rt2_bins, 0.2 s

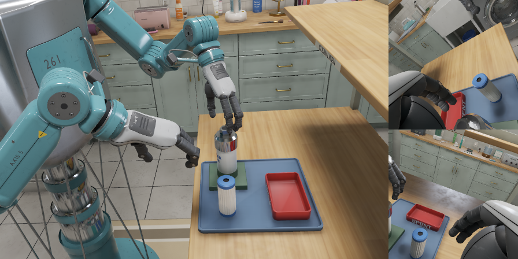R 421 -167 1035, -3 41 -91, 99 10 1, 64, tips 15 7 125, 21 86 126, 4 87 125. L 478 58 991, 0 0 -100, -67 74 0, 74, tips 15 -3 124, 21 -91 125, 4 -92 125. Base. Camera 621 -611 1378, -26 82 -51, 96 26 -9

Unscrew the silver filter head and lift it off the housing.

0 128 128 128 128 128 128 83 128 128 128 128 128 128 128 128 128 130 127 125 129 128 89 55 128 128 128 128 128 128 128 128 128 128 128 128
